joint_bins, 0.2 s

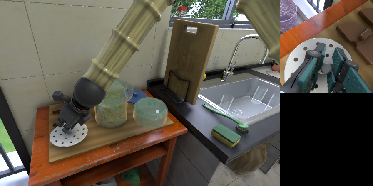R joints 135 15 30 123 -128 -30 -69, 726 -37 62, 57 16 -80, 27 -96 0, 15. Torso joints 536. Camera 253 117 463, 56 -66 -50, -74 -67 7

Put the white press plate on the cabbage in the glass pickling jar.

152 116 122 127 168 143 110 0 129
